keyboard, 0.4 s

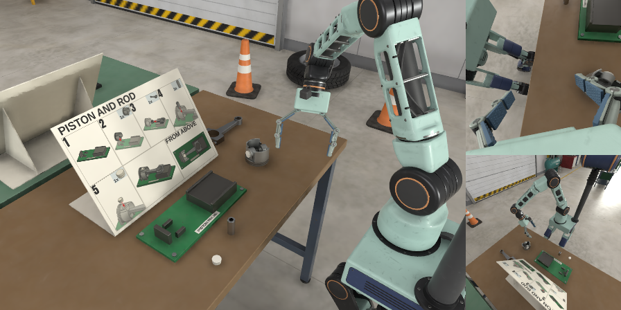R 212 655 895, -14 87 -47, -97 -3 23, 138. Base. Camera 728, 0 60 80, 100 -1 0

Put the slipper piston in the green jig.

> a48 f2 w48 k8 e28 j5
